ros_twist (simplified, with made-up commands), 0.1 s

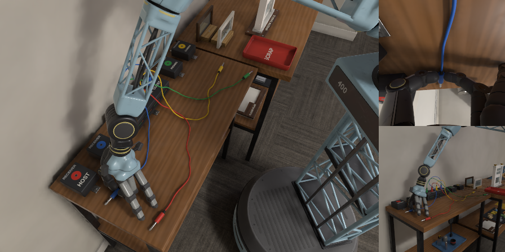R 793 -62 6, 24 28 -93, -68 73 4, 8, tips 0 -18 158, 30 125 156, 0 14 161, -30 125 157. Base. Camera 641 334 856, -12 -58 -81, -98 21 0

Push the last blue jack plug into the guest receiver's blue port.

twist: {linear: {x: 0.000, y: 0.000, z: 0.000}, angular: {x: 0.00, y: 0.00, z: 0.00}}
gripper: {position: 0.000}
thumb: {thumb_x: 0.000, thumb_y: 0.027, thumb_z: -0.015}
index: {index_x: 0.000, index_y: -0.036, index_z: 0.025}
middle: {middle_x: 0.000, middle_y: -0.048, middle_z: -0.023}
ring: {ring_x: 0.000, ring_y: -0.035, ring_z: 0.030}
cmd_vel: {linear: {x: 0.000, y: 0.000}, angular: {z: 0.00}}
